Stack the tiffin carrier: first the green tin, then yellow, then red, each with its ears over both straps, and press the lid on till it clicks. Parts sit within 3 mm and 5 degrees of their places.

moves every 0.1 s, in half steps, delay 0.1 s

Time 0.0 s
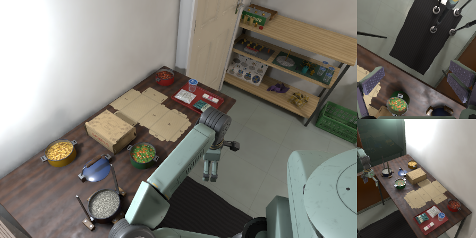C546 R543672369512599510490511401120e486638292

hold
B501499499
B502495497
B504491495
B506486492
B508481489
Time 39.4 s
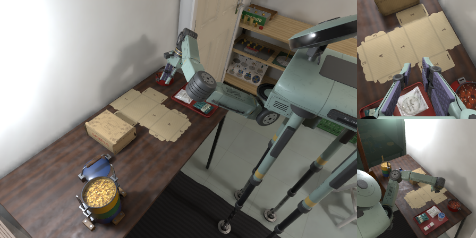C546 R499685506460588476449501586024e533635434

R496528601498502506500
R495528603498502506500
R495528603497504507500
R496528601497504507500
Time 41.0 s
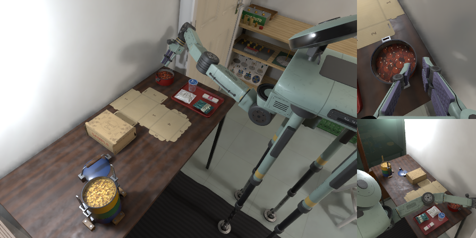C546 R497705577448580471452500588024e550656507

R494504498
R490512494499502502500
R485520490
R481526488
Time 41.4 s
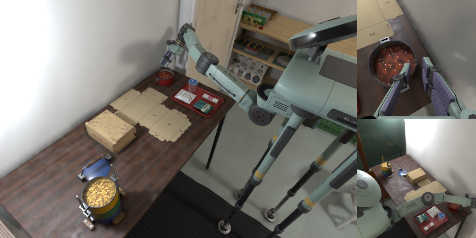C546 R495706576447580472453500588024e550657506

R479530488
R481530488
R488520493
R493512497
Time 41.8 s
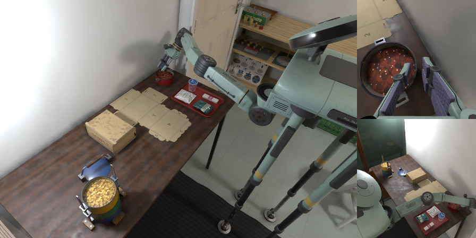C546 R491712574447580472453500588024e547659504

R496506499
hold
hold
R500500500500500500476
hold
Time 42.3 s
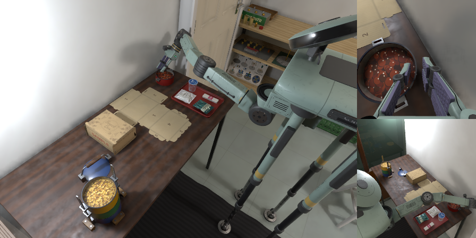C546 R490713573447580472453500588024e547660503

hold
hold
hold
hold
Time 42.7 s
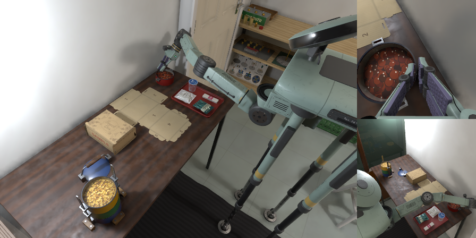C546 R490713573447580472453500588007e547660503

hold
hold
R502498501
R502492501
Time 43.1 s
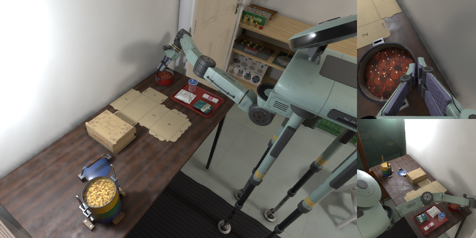C546 R490713573447580472453500588003e547660503

R500482500
R500466500
R500452500
R502442501
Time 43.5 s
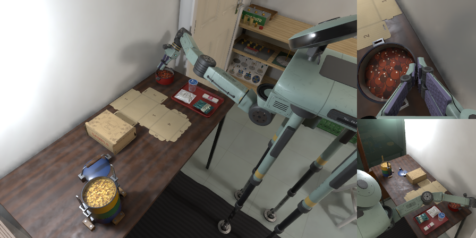C546 R490711573447580472453500588003e547659503

R501444498
R501458498
R500474500
R500488500
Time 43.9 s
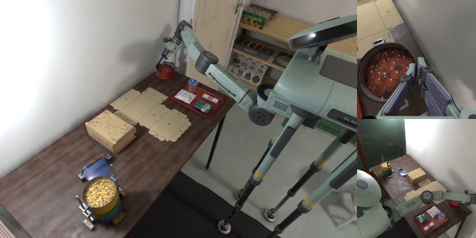C546 R490699573447580472453499588003e549654504

hold
hold
hold
R498492489
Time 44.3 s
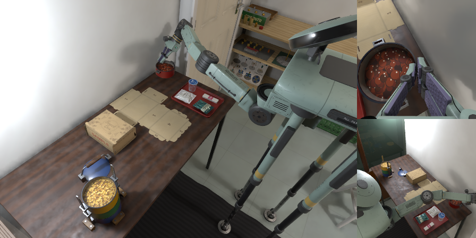C546 R490698573447580472453499588003e549653504

R497486475498500499500
R491476451
R485468432
R480460413
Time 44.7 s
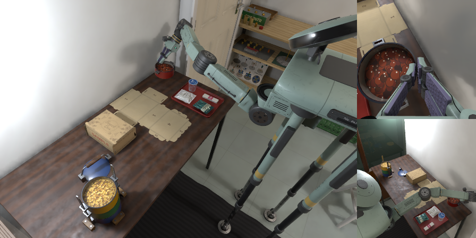C546 R489695566446580472453500588003e545650498

R479456404
R476456399
R478458402
R476458399
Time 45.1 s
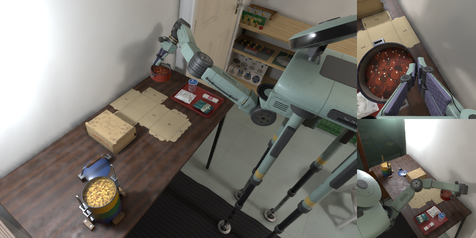C546 R484686547446580472453499588003e537641478

R477458397
R476460399
R476460399e494488410
R477460397e496496409
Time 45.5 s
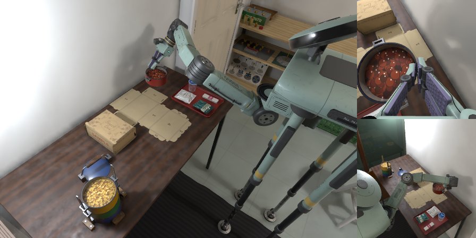C546 R479678525447580472453499588003e534634457

R476462395
R477464397
R477464397e506504417
R477466397e505512420
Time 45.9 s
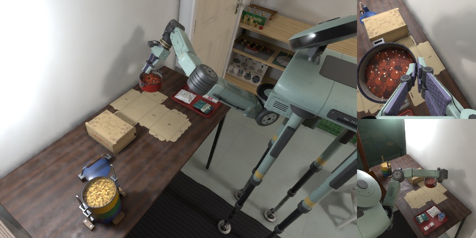C546 R474671506447580472453500588003e535631437

R474468394
R475466396
R477466397496498499500
R477468397
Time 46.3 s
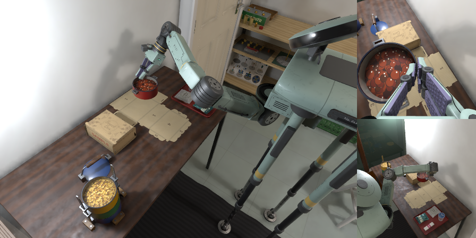C546 R468663481447580472453500588003e538632420

R476470399
R476472399
R477472397
R477472397
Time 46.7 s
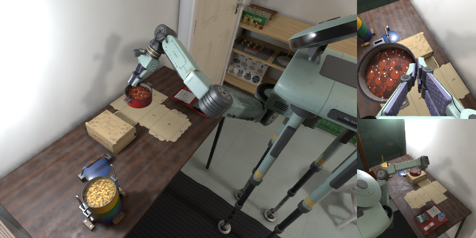C546 R463658459447580471453501588003e544631406

R478474395e521522450
R477476397e510534457
R475478392e516526459
R476476395
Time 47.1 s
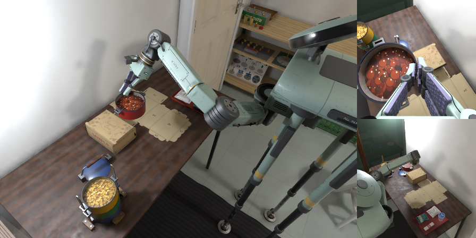C546 R458653437448580471453501588003e549635395

R478478395
R478480395
R478482395
R476484395
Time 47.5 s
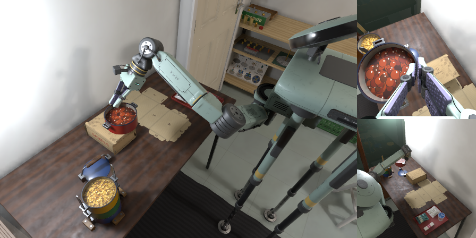C546 R453648414448580471453501588003e554637389

R475486396
R477490393
R477492393
R477494397
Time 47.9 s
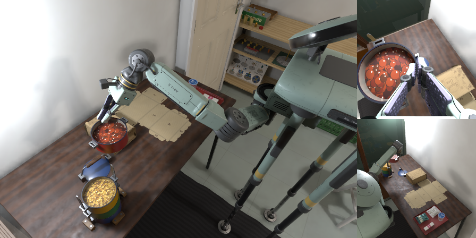C546 R447646391448580471453501588003e556638385

R477498397
R476506399498498499500
R476514399
R478520410
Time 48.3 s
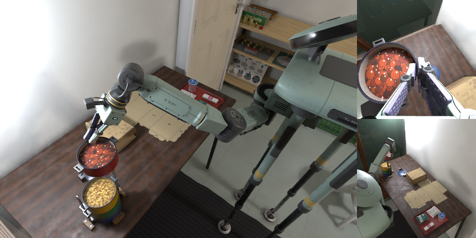C546 R442647369448581472452501588003e555639386

R481520422
R486514447
R492510469
R496504488
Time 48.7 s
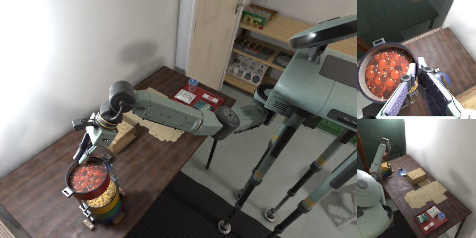C546 R439651354448581471452501588003e550641390

hold
hold
hold
hold
R503500510
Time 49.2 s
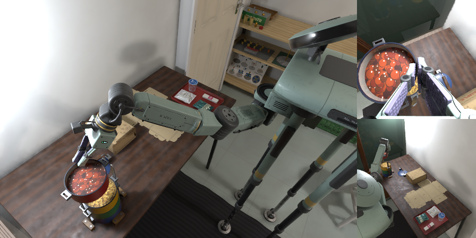C546 R438652353448580471452501588003e549642391

R506504519
R508512529
R511522532
R508536524
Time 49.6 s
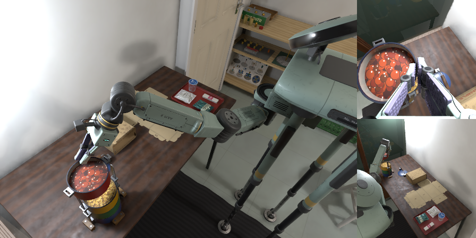C546 R439653357448580471452501588003e552643387

R504546512
R501544503
R502534501
R502524501
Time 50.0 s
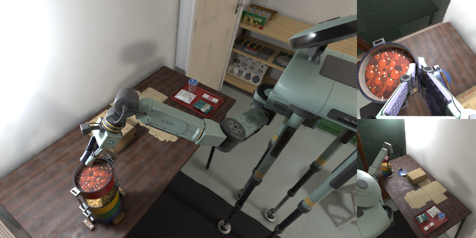C546 R440661360448580471452501588003e555648381

R500516500
R500510500
R502504501
hold
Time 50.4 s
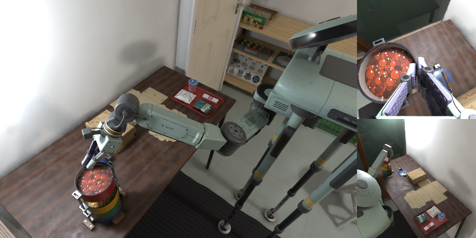C546 R440666360448580471452501588003e556650379

hold
R500498500
hold
R500500500
R500506500
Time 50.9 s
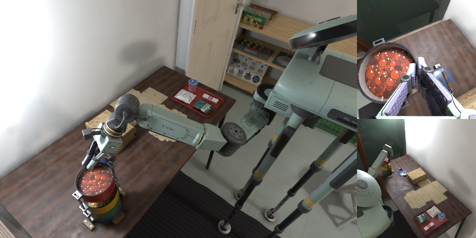C546 R440667360448580471452501588003e556650379

R500516500
R502528501
R502536501
R502532501
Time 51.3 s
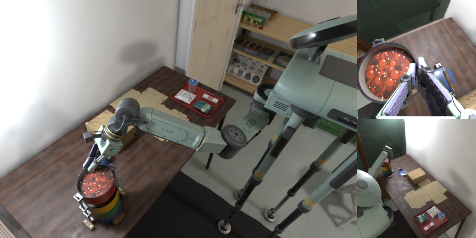C546 R440671360448580471452501588003e557652378

R500524500
R500512500
R500506500
hold
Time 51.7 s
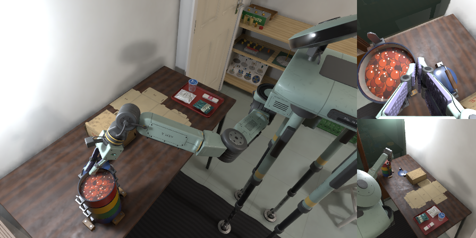C546 R440677360448580471452501588003e558655376

hold
hold
R502500501500500500518
hold
hold
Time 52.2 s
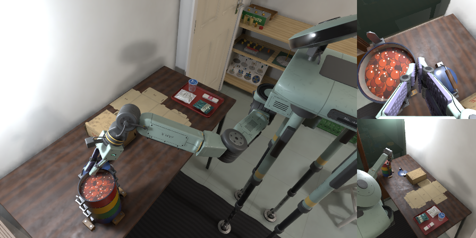C546 R440677360448580471452501588004e558655376

hold
hold
hold
R502498501
R503492503
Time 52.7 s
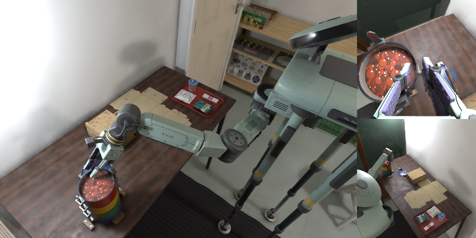C546 R440677360448580471452501588024e558655376

R510482508e505496498
R516474515e510494495
R516472525504496501500e508492497
R510478540507492503500
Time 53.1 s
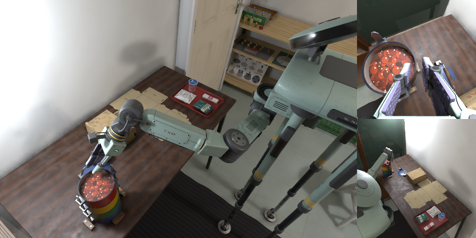C546 R442673362448580471452501588024e559655376

R500496556512488507519
R491516569516484508500
R484538571520482510500
R481552568520482510500
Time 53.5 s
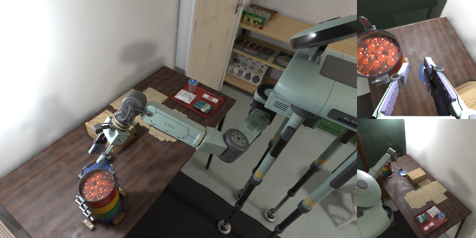C546 R442673375446580473444490582036e559655376

R478564562520482510500
R480570559520482510500
R483572549521482508500
R487568540521484508500
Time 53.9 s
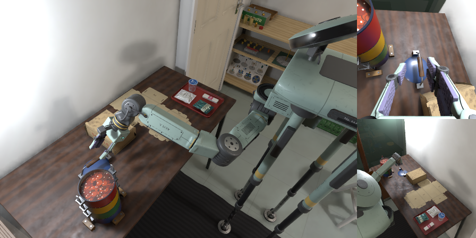C546 R438687388444580478434474571043e556662377

R490550526514488508500
R494534517509492505500
R497516507506496502500
R499508504
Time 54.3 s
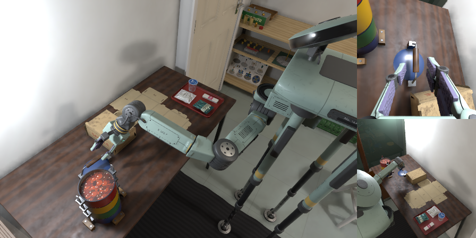C546 R436696393442579480430465562043e554670377

R500502500500500500500
hold
hold
hold
R496506499
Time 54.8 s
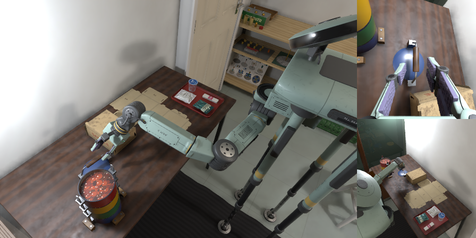C546 R436697393442579481430464562043e554670377

R491514496
R481528493
R474536490500498500500
R472542489
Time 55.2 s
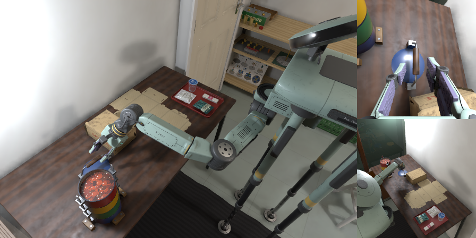C546 R434700393442579481430464562043e553672378

R471542491
R472540489
R474536490
R481526493
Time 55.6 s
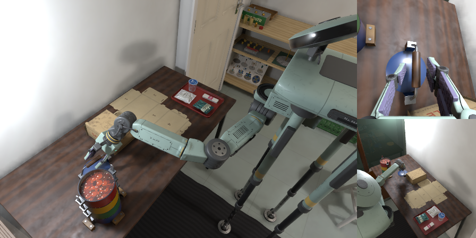C546 R427710390443580480429465561043e550676381

R489516496
R494506498
R498502499
hold
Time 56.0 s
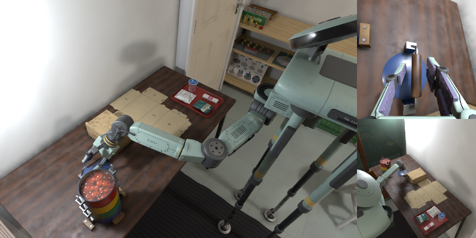C546 R425713389443580480430465561043e548677383

R500500500500500500460
R500500500500500500460
R500500500500500500460
R500500500500500500464
hold
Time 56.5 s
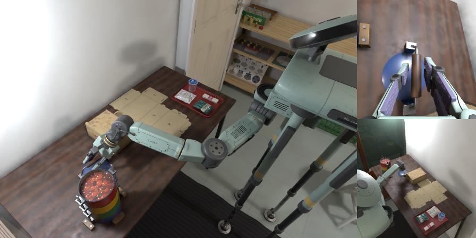C546 R425713389443580480430465561028e548677383

hold
hold
hold
R500498500
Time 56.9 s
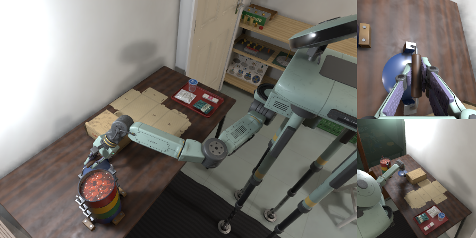C546 R425713389443580480430465561016e548677383

R500492500
R500482500
R502466501
R502454501
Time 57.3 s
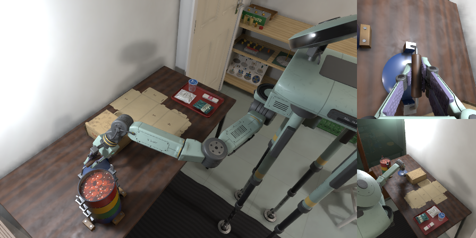C546 R425711389443580480430465561016e548677383

R500446500
R500448500
R500460500
R500476500
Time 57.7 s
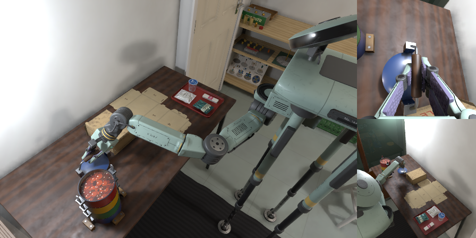C546 R425701389443580480429465561016e547671384

R499488502
hold
hold
hold
